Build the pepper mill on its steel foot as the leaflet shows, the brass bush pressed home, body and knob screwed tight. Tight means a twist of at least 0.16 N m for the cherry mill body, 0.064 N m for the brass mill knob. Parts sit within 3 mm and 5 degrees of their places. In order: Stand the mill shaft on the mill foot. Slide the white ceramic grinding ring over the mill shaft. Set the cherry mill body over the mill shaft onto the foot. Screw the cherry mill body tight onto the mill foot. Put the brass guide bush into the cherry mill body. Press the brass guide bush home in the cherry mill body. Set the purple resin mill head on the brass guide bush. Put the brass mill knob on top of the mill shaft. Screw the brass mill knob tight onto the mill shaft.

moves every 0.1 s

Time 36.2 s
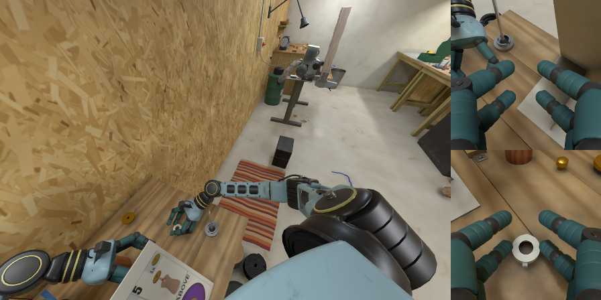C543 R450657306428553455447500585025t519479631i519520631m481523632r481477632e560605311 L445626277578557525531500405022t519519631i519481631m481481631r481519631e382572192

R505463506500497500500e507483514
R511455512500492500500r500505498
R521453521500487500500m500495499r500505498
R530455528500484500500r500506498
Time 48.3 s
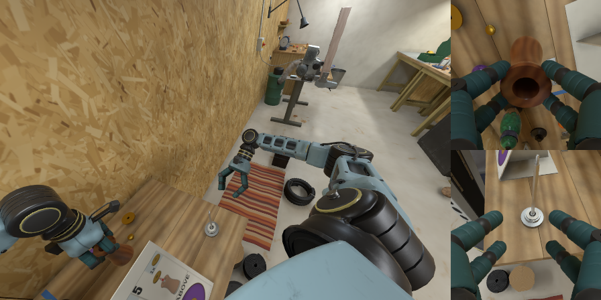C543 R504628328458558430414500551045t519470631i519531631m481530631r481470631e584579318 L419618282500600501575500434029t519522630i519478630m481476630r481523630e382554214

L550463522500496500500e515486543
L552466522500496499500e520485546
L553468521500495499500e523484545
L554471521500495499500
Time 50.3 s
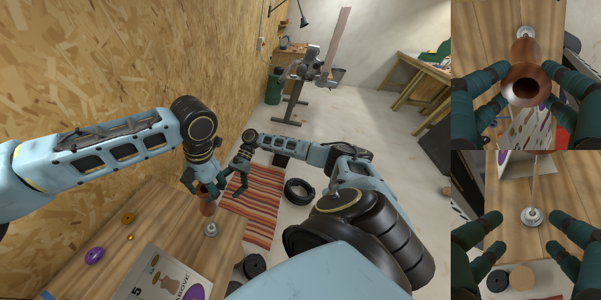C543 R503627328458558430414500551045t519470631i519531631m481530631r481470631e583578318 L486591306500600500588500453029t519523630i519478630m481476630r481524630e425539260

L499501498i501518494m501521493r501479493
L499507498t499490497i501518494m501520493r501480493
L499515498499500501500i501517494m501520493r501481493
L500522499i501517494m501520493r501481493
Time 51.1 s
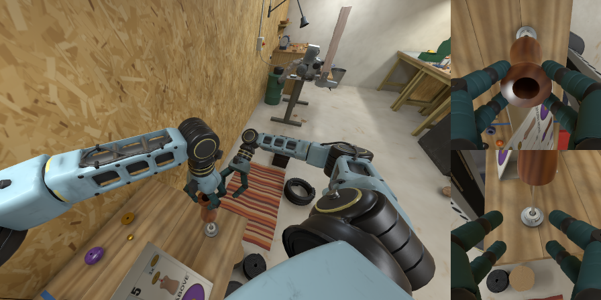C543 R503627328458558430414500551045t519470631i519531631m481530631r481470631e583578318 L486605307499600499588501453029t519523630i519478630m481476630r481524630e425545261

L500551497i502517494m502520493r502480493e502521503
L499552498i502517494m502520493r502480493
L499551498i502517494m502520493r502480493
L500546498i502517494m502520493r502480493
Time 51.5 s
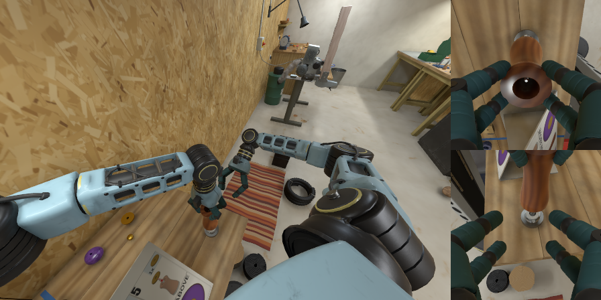C543 R503627328458558430414500551045t519470631i519531631m481530631r481470631e583578318 L486622307499600499588500453029t519523630i519478630m481476630r481524630e426553262

L500539498i502517494m502520493r502480493
L500528498i502517494m502520493r502480493
L500518498i502517494m502520493r502480493
L499509498i502517494m502520493r502480493
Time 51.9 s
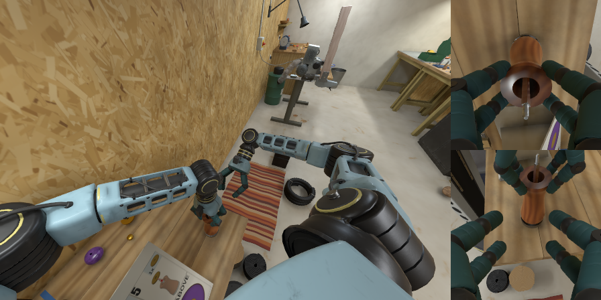C543 R503627328458558430414500551045t519470631i519531631m481530631r481470631e583578318 L486634307499600499588500453029t519523630i519478630m481476630r481524630e427559263

Li502517494m502520493r502480493
Li502517494m502520493r502480493
Li502517494m502520493r502480493
Li502517494m502520493r502480493
Li502517494m502520493r502480493
R499505496498503501500t500488500i500512500m500512500r500488500 Li502517494m502520493r502480493
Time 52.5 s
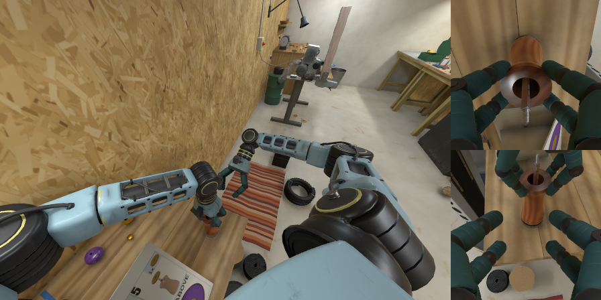C543 R503627328458557430414500551045t519470631i519531631m481530631r481470631e583578318 L486634307499600499588500453029t519523630i519478630m481476630r481524630e427559263

R497514491495506503500t500484500i500516500m500516500r500484500 Li502517494m502520493r502480493
R494526486492511505500i500514500 Li502517494m502520493r502480493
R491537481490514507500e504512490 Li502517494m502520493r502480493
R490544478489516509500 Li502517494m502520493r502480493
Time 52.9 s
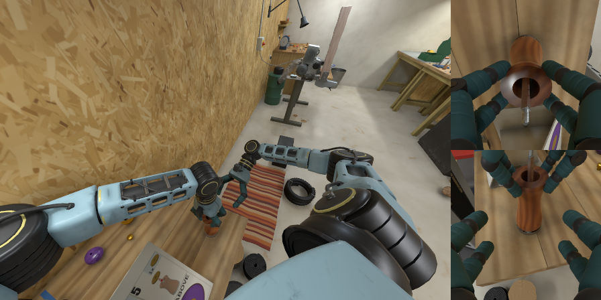C543 R501637324446547431421500562074t519454631i519545631m481545631r481455631e584581316 L486635307499600499588500453029t519523630i519478630m481476630r481524630e427559263

R490548476489517510500 Li502517494m502520493r502480493
R491546477489517510500 Li502517494m502520493r502480493
R491542479491515509500 Li502517494m502520493r502480493
R493531483494512507500 Li502517494m502520493r502480493
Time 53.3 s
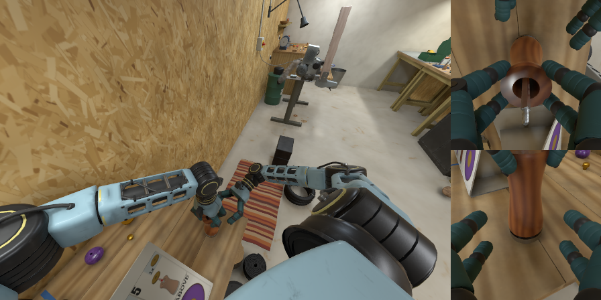C543 R497652317429532437434500575075t519454631i519546631m481546631r481454631e584590310 L486635307499600499588500453029t519523630i519478630m481476630r481524630e426559263

R496518489497507504500 Li502517494m502520493r502480493
Li502517494m502520493r502480493
Li502517494m502520493r502480493
Li502517495m502520493r502480493
Li502517495m502520493r502480493
Li502517495m502520493r502480493
Li503517494m502520493r502480493
R499499499 Li503517494m503520493r503480493
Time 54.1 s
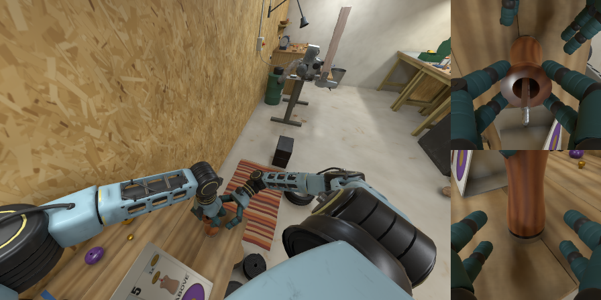C543 R496655315426529440437500578075t519454631i519546631m481546631r481454631e584593308 L486635307499600499588500453029t519523630i519478630m481476630r481524630e427559263

Li503517494m503520493r503480493
Li503517494m503520493r503480493
Li503517495m503520493r503480493
Li503517495m503520493r503480493
Li503517495m503520493r503480493
Lt499491498i503517494m503520493r503480493
R499500498t500501500i500499500m500499500r500501500 Li503517494m503520493r503480493
R495503494t500508500i500489500m500488500r500512500 Li503517494m503520493r503480493
R490506490t500504500i500496500m500496500r500504500 Li503516494m503520493r503481493
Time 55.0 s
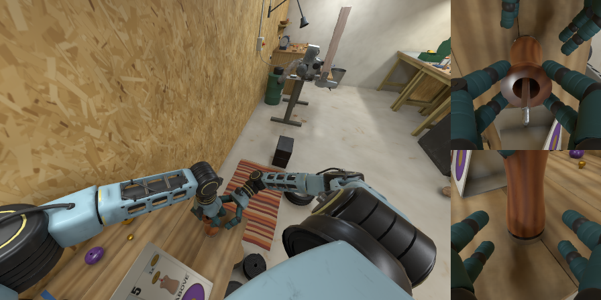C543 R495655314426529440437500578068t519458631i519542631m481541631r481459631e583593308 L486635307499600499588500453029t519523630i519478630m481476630r481524630e427559263

R485508487t500511499i500484499m500484499r500516499 Li503516494m503519493r503481493
R483509485t500499500i500502500m500502500r500498500 Li503516495m503519493r503481493
R482508485 Li503516495m503519493r503481493
R483507485 Li503516495m503519493r503481493
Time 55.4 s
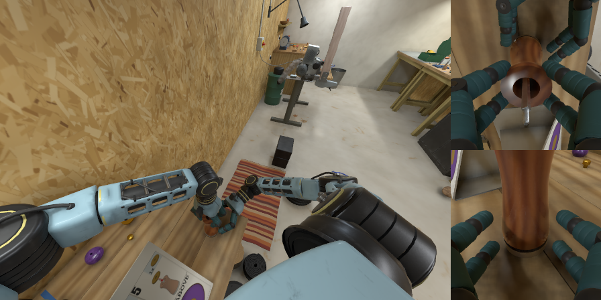C543 R490658310426529440437500578064t519459631i519539631m481539631r481461631e581597307 L486635307499600499588500453029t519523630i519478630m481476630r481524630e427559263

R485505486r500496500 Li503516495m503519493r503480493
R488503488 Li503516495m503520493r503480493
R492501492 Li503516495m503520493r503480493
Li503516495m503520493r503480493
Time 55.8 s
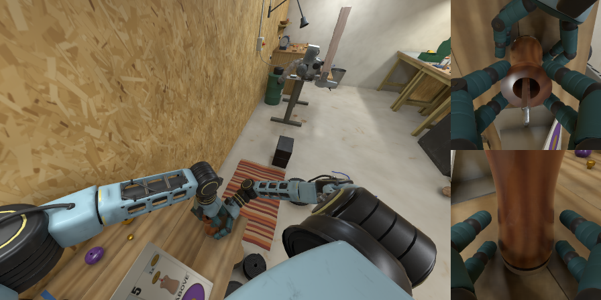C543 R486660307426529440437500578067t519458631i519542631m481541631r481459631e579599306 L486635307499600499588500453029t519523630i519478630m481476630r481524630e427559263

Li503516495m503520493r503480493
Rt500505500i500495500m500495500r500505500 Li503516495m503520493r503480493
Li503516495m503519493r503480493
Rt500505500m500495500r500505500 Li503516495m503519493r503480493
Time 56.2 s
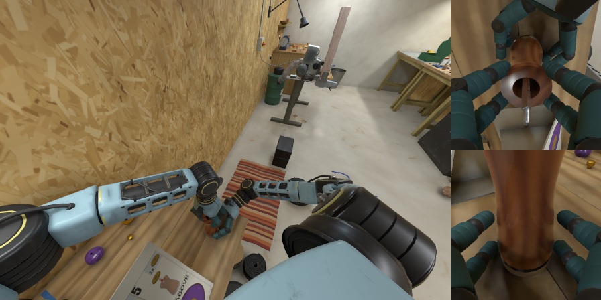C543 R486660307426529440437500578060t519462631i519538631m481538631r481462631e579599306 L486635307499600499588500453029t519523630i519478630m481476630r481524630e427559263

Rt500505500i500495500m500495500r500505500 Li503516495m503519493r503480493
Rt500505500i500495500m500495500r500505500 Li503516495m503520493r503480493
Rt500501500i500499500m500499500r500501500 Li503516495m503520493r503480493
Rt500506499i500489498m500488498r500512498 Li503516495m503520493r503480493
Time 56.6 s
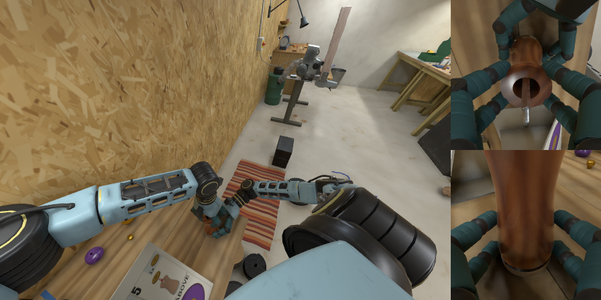C543 R486660307426529440437500578052t519466631i519534631m481536631r481464631e579599306 L486635307499600499588500453029t519523630i519478630m481476630r481524630e427559263

Rt500514497i500477495m500476495r500525495 Li503516495m503519493r503480493
Rt500520495i500469490m500467490r500533490 Li503516495m503519493r503480493
Rt500498501i500503501m500498501r500503501 Li503516495m503519493r503480493
R500499499500499500500t500497501m500498500r500503500 Li503516495m503520493r503480493
Rt500496501i500504500 Li503516495m503520493r503480493
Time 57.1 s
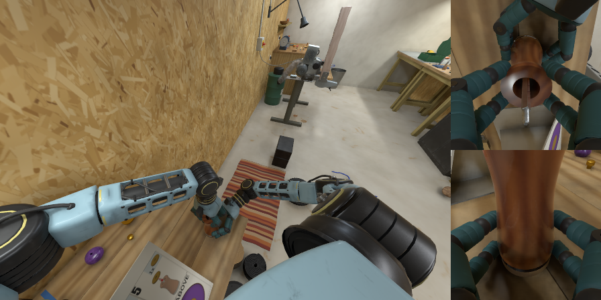C543 R486660307426529440437500578046t519469631i519531631m481535631r481465631e579599306 L486635307499600499588500453029t519523630i519478630m481476630r481524630e427559263

Ri500503500m500496500r500505500 Li503516495m503520493r503480493
Rt500499500i500501500m500495500 Li503516495m503519493r503480493
Rt500501500r500506500 Li503516495m503519493r503480493
Ri500499500m500494500r500507500 Li503516495m503519493r503480493
Rr500507499 Li503516495m503520493r503480493
R500500498m500493499r500508499 L500500499500513500500i504516495m503520493r503480493
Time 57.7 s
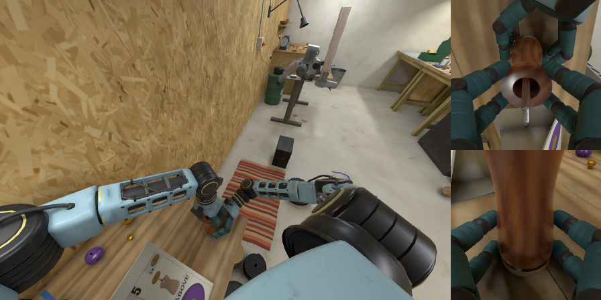C543 R486660307426529439437500577049t519468631i519533631m481535632r481465632e579599306 L486635307499600499587500450029t519523630i519478630m481476630r481524630e427559263

L500501499500537500500t499490497i504516495m503520493r503480493
Rm500492499r500509499 L500502498500558500500i504516495m503519493r503480493e504500502
L500502498500570501500i504516495m504519493r504480493
Rm500491499r500509498 L500502498500574501500i504516495m504520493r504480493
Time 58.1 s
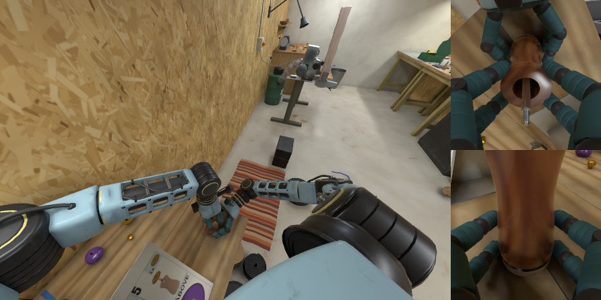C543 R486660307426529439437500577048t519468631i519533631m481535631r481466632e579599306 L486635307499600500541501409029t519523630i519478630m481476630r481524630e427559263

Rr500510498 L499502499500575501500i504517494m504520492r504480492e502500501
Rm500490499e500498503 L499502499500576500500i504517494m504521492r504479492
Rr500510498 L499502499500576500500t499490497i504517494m504521492r504479492
Rm500489498r500511498 L499502499500576500500t499489497i504518494m504521492r504478492
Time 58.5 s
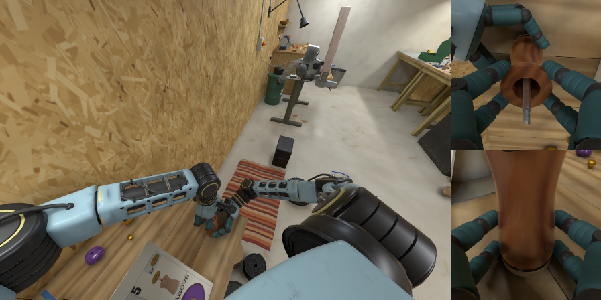C543 R486659307426529439437500577048t519468631i519533631m481535631r481466631e579599307 L486635307499600501454501411029t519523630i519478630m481476630r481524630e426559263

Rm500488498 L499502499500575501500t499488497i504518494m504522492r504477492e500501500
L499502499501575501500i504519493m504522491r504477491
Rm500487498r500512498 L499502499501575501500i504519493m504522491r504477491e500499500
L499502499500576500500i504519494m504522492r504478492
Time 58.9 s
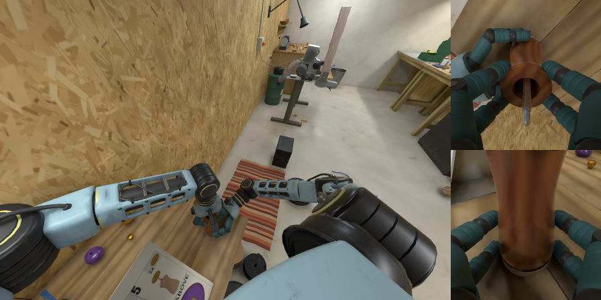C543 R486660307426529439437500577048t519468631i519533631m481535631r481466631e579599307 L486635307500600502402500479029t519523630i519478630m481476630r481524630e426559263

Rm500486498 L499502499500576500500i504518494m504522492r504478492
L499502499500576500500i504518494m504522492r504478492e500501500
Rm500485498r500513498 L499502500501575500500i504518494m504522492r504478492
L499502500501575500500t499489497i504518494m504522492r504478492
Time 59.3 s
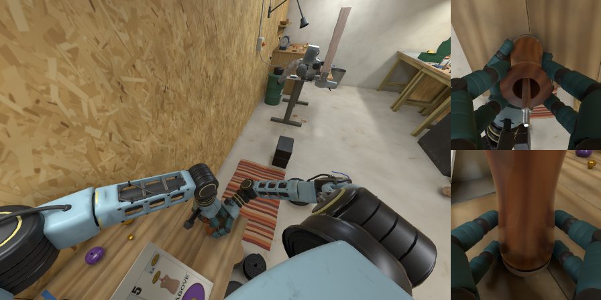C543 R486660307426529439437500577048t519468631i519533631m481535631r481466631e579599307 L486635307502600501422501563029t519523630i519478630m481476630r481524630e425559263

Rm500484497 L499502500501575500500i504518494m504521492r504478492e502501501
Rr500514498 L500502500501576501500i504518494m504521492r504479492
Rm500483497 L500502500501576500500i504518494m504521492r504479492
Rm500483497 L500502499501575500500i504518494m504522492r504478492
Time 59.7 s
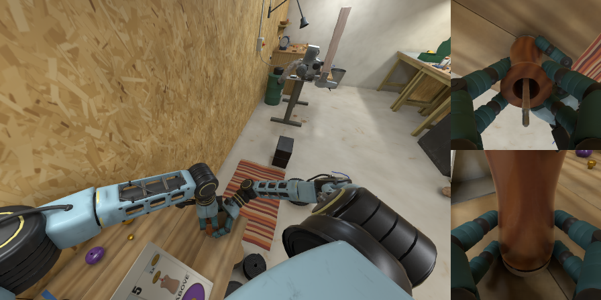C543 R486660307426529439437500577048t519468631i519532631m481535631r481466631e579599307 L486636307501600500500500600029t519523630i519478630m481476630r481524630e426560263

Rm500482497r500515498 L500502499500575500500i504518494m504522492r504478492e501501500
L500501499500563500500t499494499i502509498m502511497r502489497
Rr500516498 L500500499500542500500t501500500i500499500m500499500r500500499
Rm500481497 L500500499500509500500t500502500i500498500m500498500r500502500
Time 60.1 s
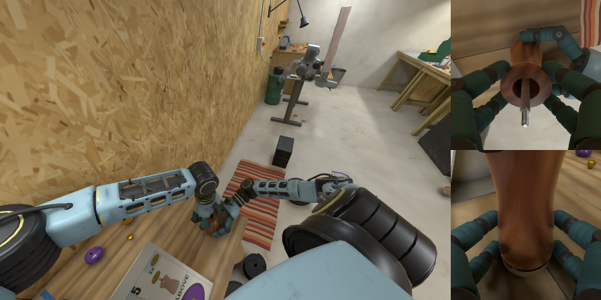C543 R486659307426529439437500577048t519468631i519532631m481534631r481466631e579598307 L486635307501600499561500579031t519523630i519476630m481474630r481525630e426559263

L500500499501473500500t500504500i500496500m500496500r500504500
Rm500480497r500517497 L500500499501446500500e500500500
Rm500480496 L500499498501432499500
Rr500518497 L500499498500428499500m500500499e501497501
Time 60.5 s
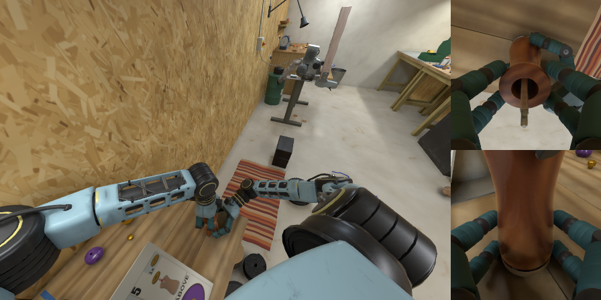C543 R486659306426529439436500577048t519468631i519532631m481534631r481466631e579599307 L486635307501600500506500600038t519527630i519473630m481471630r481528630e426560262

Rm500480496 L500499498500427499500t500501500i500498500m500501500
Rm500479496 L500499499500427500500t500501500
Rr500519496 L500500498500427500500i500499500e502500501
Rm500479495 L500500498500427500500t500501500m500499500
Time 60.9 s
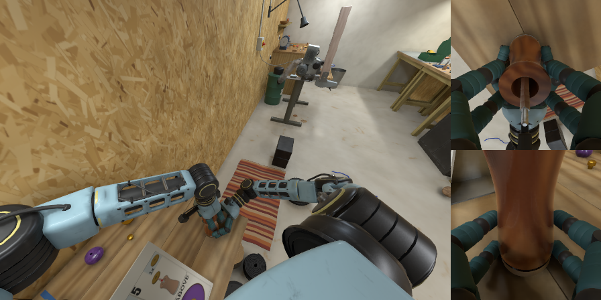C543 R486659306426529439436500577048t519468631i519532631m481534631r481466631e579598307 L486635307501600502421500561040t519528630i519472630m481472630r481528630e425559262

L500500498500427500500e503498501
Rm500478495r500520496 L500499498500427499500t500501501i500499501m500498501r500501501
L500499499500426499500t500501501
L500500498500426499500t500501501r500501501e501500500
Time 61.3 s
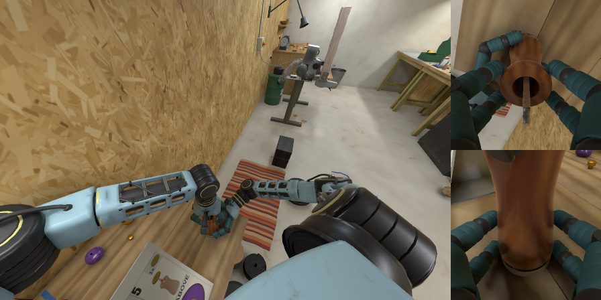C543 R486660306426529439436500577048t519468631i519532631m481534631r481466631e579599307 L486635307500600502401500490042t519529631i519471631m481470631r481529631e426559262

Rm500477495r500521495 L500500498500426500500i500499500
L500500498500427500500r500501500
Rm500477494 L499499499500427500500e503499501
Rm500476494r500522495 L499499499500427499500
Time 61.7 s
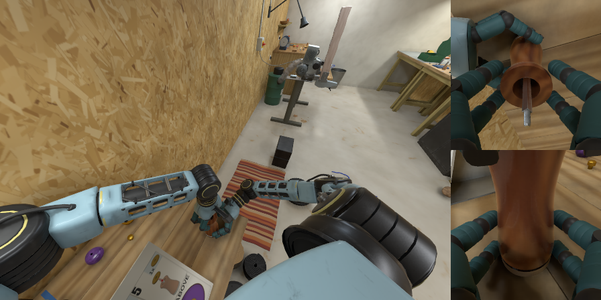C543 R486660306426529439437500577048t519468631i519532631m481534631r481466631e579599307 L486636307499600501444500417043t519530631i519470631m481470631r481530631e427559263

L499499499500427500500
L500500499500427500500e503501501
L500500499501427500500
Rm500475493r500523494 L500499498501427500500
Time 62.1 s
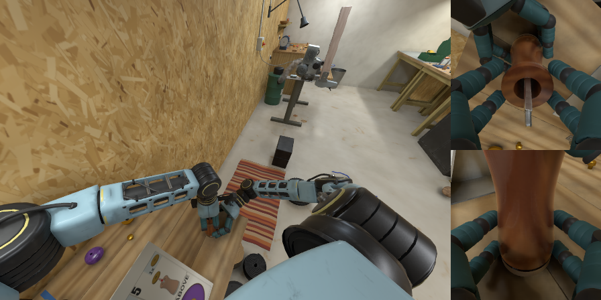C543 R486659306426529439437500577048t519468631i519532631m481534631r481466631e579599307 L486635307498600500527500404044t519530631i519470631m481470631r481530631e427559263

L500499498501426500500e499500499
L499499498500426500500
Rm500474493r500524494 L499500499500427500500e499499499
L500500498500427500500
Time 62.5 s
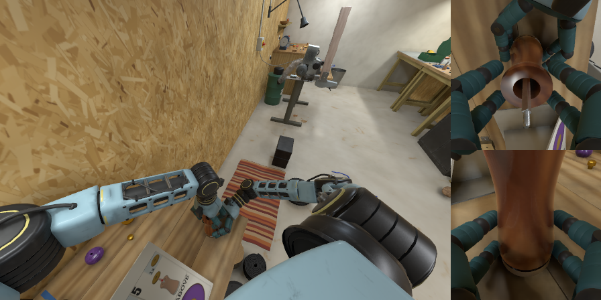C543 R486660306426529439436500577048t519468631i519532631m481534631r481466631e579599307 L486635307499600499591500458044t519530631i519470631m481470631r481530631e427559263

L500499499500427500500
Rr500525494 L500499499500438500500t499494500i500505500m500505500r500495500e500500500
Rm500473493r500525493 L499499499501459500500
L499500498501479500500i500505500m500505500
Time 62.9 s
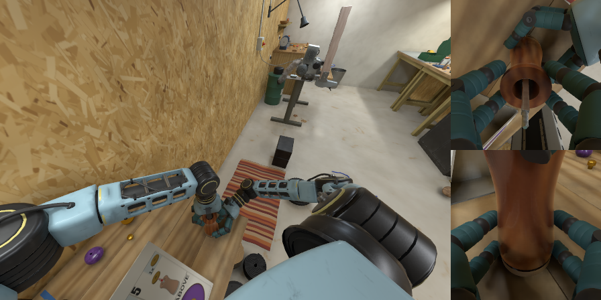C543 R486659306426529439437500577048t519468631i519532631m481534631r481466631e579598307 L486635307500600499597500523036t518525631i519473631m481473631r481527631e427559263

Lt500499500i500501500m500501500r500498500
Rm500473492r500526493 Lt500492497i500510497m500511497r500490497
Rm500472492 Lt500485495i500520493m500521493r500480494
Lt500483494i500523492m500524491r500477492
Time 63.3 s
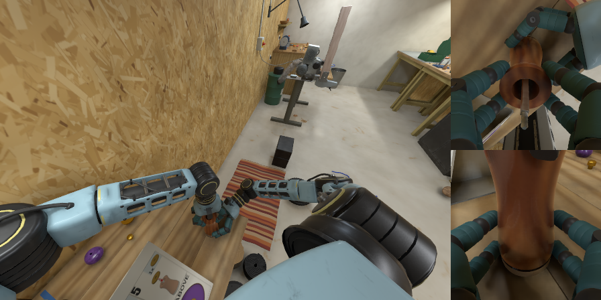C543 R486659306426529439436500577048t519468631i519532631m481534631r481466631e579598307 L486635307500600499596500527030t518523630i519477630m481476631r481523630e427559263

L500499499t500485495i500520493m500522492r500480493
Rm500471492r500527493 L500499499500504500500t500487496i500518494m500520493r500482494
L500499499500524500500t500488497i500517495m500519494r500484495
Rr500527492 L500500498500547500500i500516495m500518494
Rm500471491r500528492 L500500498500564500500t500489497e503500501
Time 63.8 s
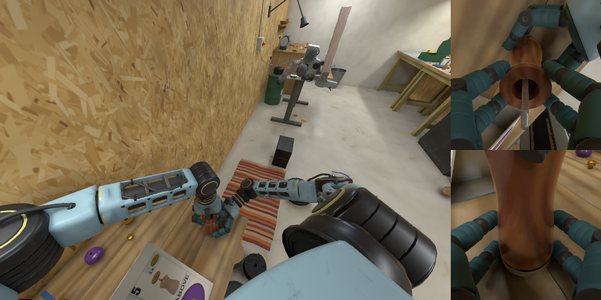C543 R486659306426529439437500577048t519468631i519532631m481534631r481466631e579598307 L486635307500600498600500503030t519523631i519477630m481476631r481523630e427559263

Rm500470491 L500500498500571500500m500517495r500485496
L499500499500573500500t500490497i500515495r500486496
L499500499500573500500m500516495e502499501
Rr500529492 L499500499500573500500i500514496r500486496
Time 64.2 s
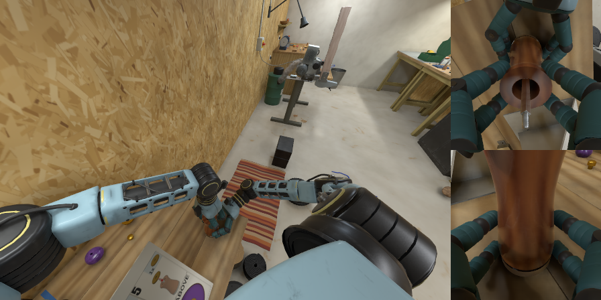C543 R486660307426529439437500577048t519468631i519532631m481534631r481466631e579599307 L486636307499600499568500427030t519523631i519477630m481476631r481524630e427560263

Rm500469491 L500500499500573500500m500515495
L500500499500573500500e499500499
Rm500469490 L499501498500574500500
Rr500530491 L499501498500574500500
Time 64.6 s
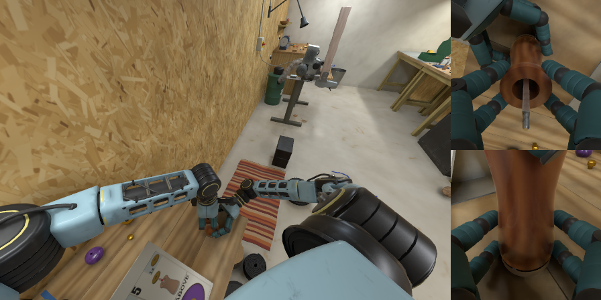C543 R486660307426529439437500577048t519468631i519532631m481534631r481466631e579599307 L486636307499600500489500401030t519523631i519477630m481476630r481524630e427560263

Rm500468490 L499500499501574500500e499497500
L499500499501573500500
L499500499500573501500
L499500499500573501500
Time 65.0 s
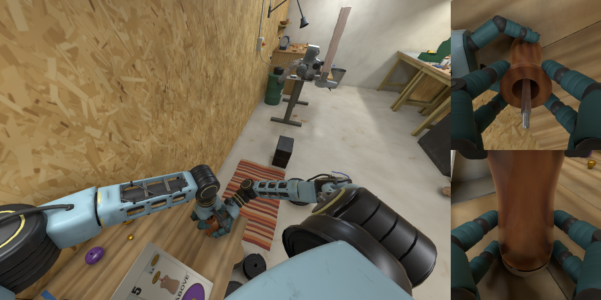C543 R486660307426529439437500577048t519468631i519532631m481534631r481467631e579599307 L486636307500600502417501445030t519523630i519477630m481476630r481524630e426559263

Rm500467490r500531491 L500500499500573501500e500501500
L500500499500573500500
Rm500467489 L500500499500573500500e500500500
Rr500531490 L499500499500574500500
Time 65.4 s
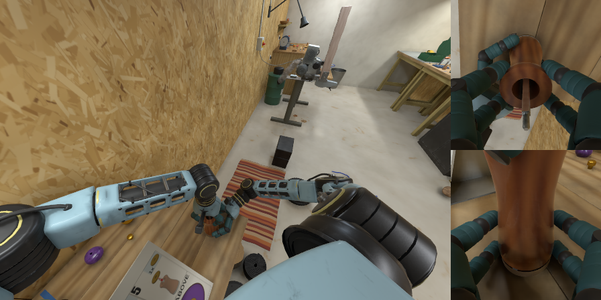C543 R486659307426529439437500577048t519468631i519532631m481534631r481467631e579598307 L486635307501600501404500528030t519523630i519477630m481476630r481524630e426559263

Rm500466489r500532490 L499500499501574500500e500499500
L500500499501574500500
L500500499501573500500
L500500499501573500500
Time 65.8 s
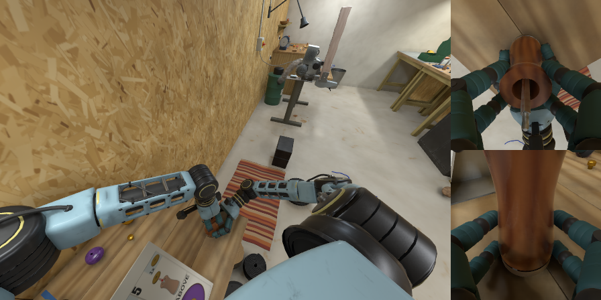C543 R486660307426529439437500577048t519468631i519532631m481534631r481467631e579599307 L486636307502600500460500592030t519523630i519477630m481476630r481524630e426560262

Rm500465488 L500500499500573500500e501500500
Rr500533490 L500500499500573500500
L500500499501570500500t499493498i501511497m501511497r501490497
L500499499501552500500t500498499i500504499m500504499r500496499
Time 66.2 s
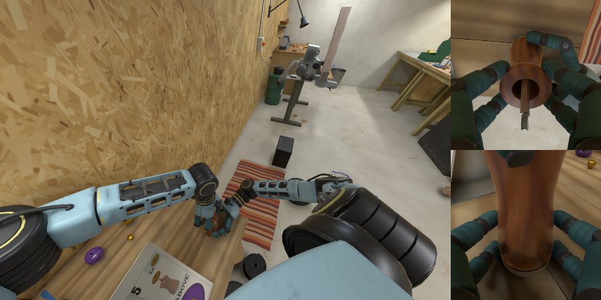C543 R486659307426529439437500577048t519468631i519532631m481533631r481467631e579599307 L486636307501600499543500590030t519523630i519477630m481476630r481524630e426560263

Rr500533489 L500498499501527500500t500501500i500499500m500499500r500501500
Rm500464488 L500498499500489500500t500503500i500497500m500497500r500503500e502497501
Rr500534489 L500498499500457500500t500504500i500496500m500496500r500505500
Rm500464487 L499499498500437500500m500497500r500504500
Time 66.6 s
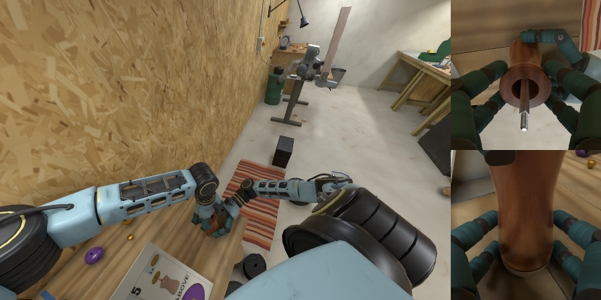C543 R486659306426529439436500577048t519468631i519532631m481533631r481467631e579599307 L486636307501600499546500589036t519526630i519474631m481472631r481527631e426559262

L499499498500429500500r500502500e498498499
L500500498500428500500t500501500
Rm500463487r500535489 L500500498500427500500t500502500i500499500r500501500
L500500498500427500500i500499500e502499501
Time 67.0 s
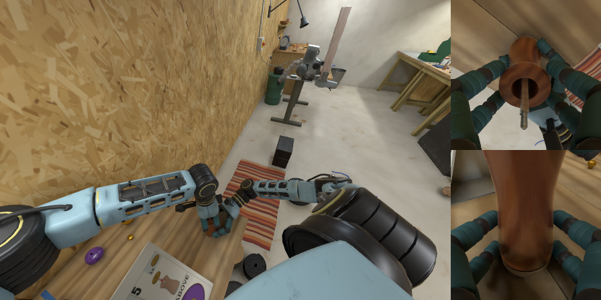C543 R486660306426529439436500577048t519468631i519532631m481533631r481467631e579599307 L486636307501600500464500593040t519528630i519472631m481471631r481529631e426560262

L500499499500426500500m500499500
Rr500535488 L500499499500427500500i500499500
Rm500463486 L500499498500427500500t499501500e502499501
Rm500462486r500536488 L500500498500427500500
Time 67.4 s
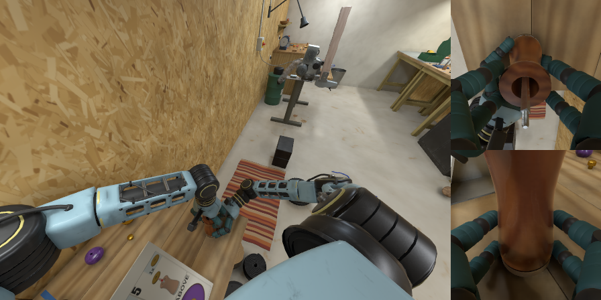C543 R486660306426529439436500577048t519468631i519532631m481533631r481467631e579599307 L486636307500600501406500533042t519529630i519471631m481470631r481529631e426559262

L500500498501427500500t499501501
L500499499501426499500e502500501
L499499499500426499500
L499499499500427499500e504499502
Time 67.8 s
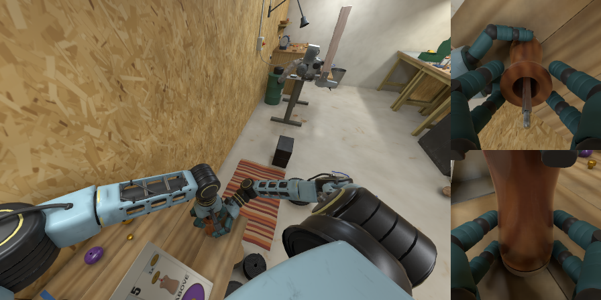C543 R486659306426529439436500577048t519468631i519532631m481533631r481467631e579598307 L486635307499600502414500449044t518530631i519471631m481470631r481529631e426558263

L500500498500427500500
Rr500537487 L500500498500427500500
Rm500461486 L500499498500427500500e503501501
L500499499501427500500
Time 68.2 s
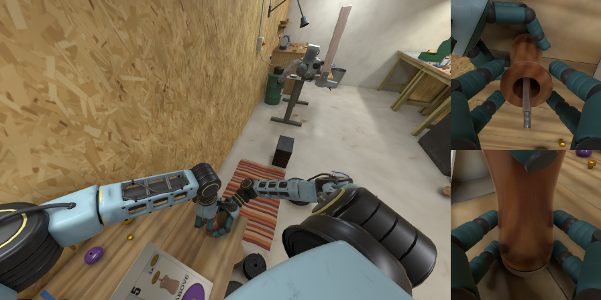C543 R486659306426529439436500577048t519468631i519532631m481533631r481467631e579598307 L486635307498600500484500401044t518530631i519471631m481470631r481529631e427559263

L500499499501427500500e503498501
Rr500538487 L500500498501426500500
L499500498500426499500
L499500498500427499500e501501501
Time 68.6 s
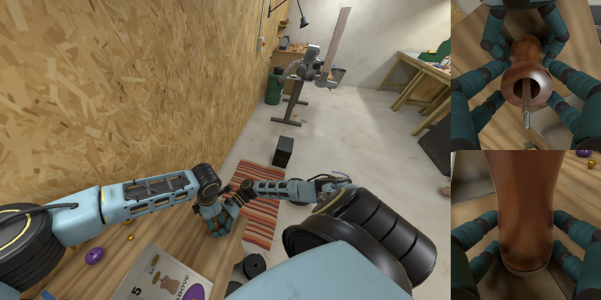C543 R486660306426529439436500577048t519468631i519532631m481533631r481467631e579599307 L486636307499600499565500424044t518530631i519471631m481470631r481529631e427560263

Rm500460485 L499499499500427500500
Rr500538486 L499499499500427500500
L500499499501430500500t500494500i500504501m500504501r500496501
Rr500539486 L500499498501448500500e501499501
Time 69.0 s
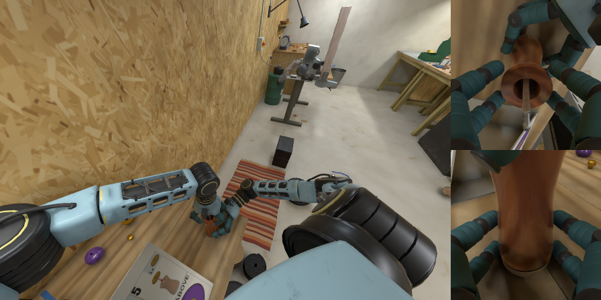C543 R486660306426529439436500577048t519468631i519532631m481533631r481467631e579599307 L486636307500600498600500500042t518529631i519471631m481471631r481529631e427559263

L500499498500470500500i500504500m500505500r500496500
L500499498500487500500i500501500m500502500r500498500
Lt500492497i500512496m500513496r500487496
Lt500485495i500523492m500523492r500476492
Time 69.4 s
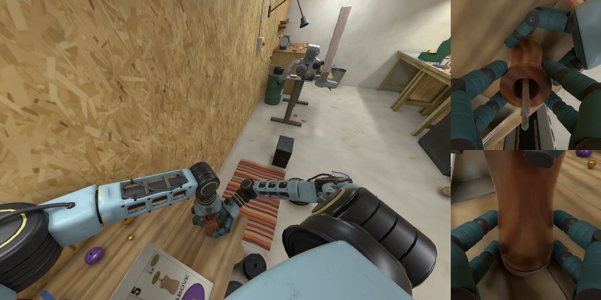C543 R486659306426529439436500577048t519468631i519532631m481533631r481467631e579599307 L486636307500600499596500527034t518524631i519475631m481475631r481526631e427559263

Lt500483494i500527490m500526490r500473490
Rr500540485 L499499499t500485495i500523491m500523491r500476491
Lt500487496i500521493m500521493r500478493
L500499499500513500500t500489497i500518494m500518494r500481494
L500500498500536500500t500490497i500517494m500517494r500482494
